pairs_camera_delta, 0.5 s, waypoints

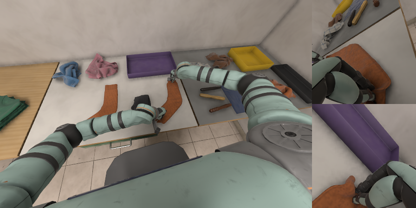R 117 -168 749, -2 51 86, -17 -85 50, 0, tips 13 33 105, 18 42 106, 3 40 105. L 25 79 603, -2 51 86, -69 61 -38, 0, tips 12 -32 105, 19 -41 105, 4 -40 105. Base. Head -15 55. Camera 1396, 2 -50 -86

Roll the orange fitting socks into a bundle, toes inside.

R: position x=-1 y=-16 z=-29 rotation rx=+0.0 ry=+0.0 rz=+0.0 thumb thumb_x=+6 thumb_y=+41 thumb_z=-28 index index_x=-5 index_y=-29 index_z=-19 middle middle_x=+2 middle_y=-13 middle_z=-8 | L: position x=+0 y=-18 z=-28 rotation rx=+0.1 ry=+0.0 rz=+0.0 thumb thumb_x=+6 thumb_y=-42 thumb_z=-27 index index_x=-5 index_y=+29 index_z=-19 middle middle_x=+1 middle_y=+13 middle_z=-8 | base forward=+0 left=+0 turn_left=+0.0
